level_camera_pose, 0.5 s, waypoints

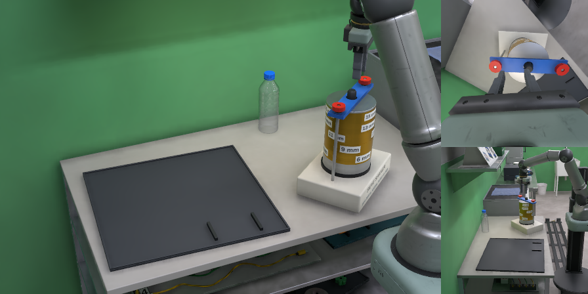R 340 708 1554, 0 100 0, -40 0 -92, 42. Camera 1761, -1 51 86, 100 2 0
R585677639500600500460500408042

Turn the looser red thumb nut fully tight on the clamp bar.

R582677633500600500555500416042
